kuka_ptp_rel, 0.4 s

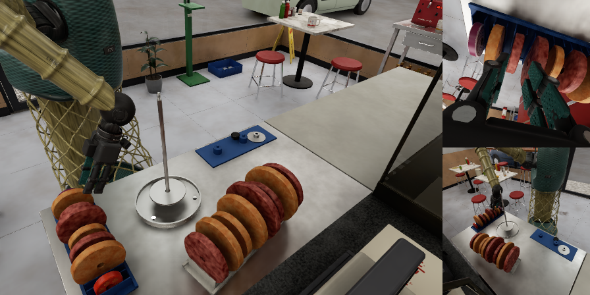R joints 142 45 7 121 -83 -69 -14, 541 -492 164, -23 -42 -88, 88 -47 0, 32. Torso joints 684. Camera 1090 -872 744, -31 73 -60, 90 42 5

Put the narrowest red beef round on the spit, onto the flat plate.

PTP_REL {A1 -3.23, A2 1.88, A3 -1.52, A4 -0.07, A5 -4.48, A6 2.36, A7 1.87}
GRIP(29.1)
